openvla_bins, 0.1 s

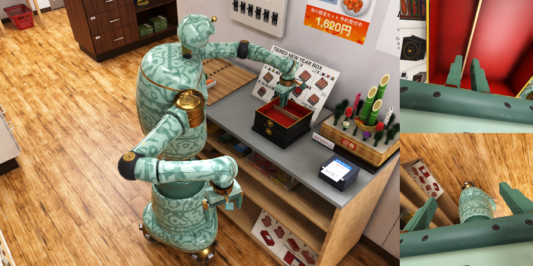R 79 269 1154, 5 76 65, -91 30 -28, 110. L 414 -144 1662, 4 76 64, -77 44 -47, 16. Base. Camera 1112, -4 -76 -65

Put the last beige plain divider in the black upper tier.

128 128 128 128 128 128 255 126 115 133 128 130 129 47 128 128 128
